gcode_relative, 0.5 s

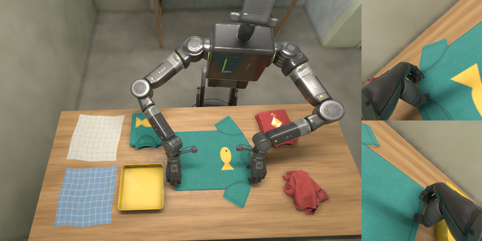R 590 -261 16, 1 0 -100, 99 12 1, 42, tips 15 18 124, 21 76 125, 4 76 125, -12 74 122, -28 76 109. L 545 118 16, 1 0 -100, -99 -11 -1, 44, tips 15 -17 124, 21 -76 126, 4 -76 125, -12 -76 122, -28 -78 109. Base. Camera 758 -221 1074, -42 -4 -91, -9 100 -1

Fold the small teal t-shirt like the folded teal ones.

T1 G91 G1 X-0.7 Y0.2 Z-0.1 A0.0 B-0.4 C0.0 S13.8
T1 M100 (thumb) 0.1 11.5 -1.7
T1 M100 (index) 0.0 -9.3 -1.2
T1 M100 (middle) 0.1 -6.9 -0.3
T1 M100 (ring) 0.0 -4.8 0.0
T1 M100 (little) -0.1 -4.7 0.0
T2 G91 G1 X0.4 Y0.6 Z-0.3 A0.0 B-0.3 C0.0 S17.1
T2 M100 (thumb) 1.0 -15.5 -2.7
T2 M100 (index) 0.0 10.0 -2.2
T2 M100 (middle) 0.0 6.5 -1.0
T2 M100 (ring) 0.0 9.1 0.0
T2 M100 (little) -0.1 9.0 0.0
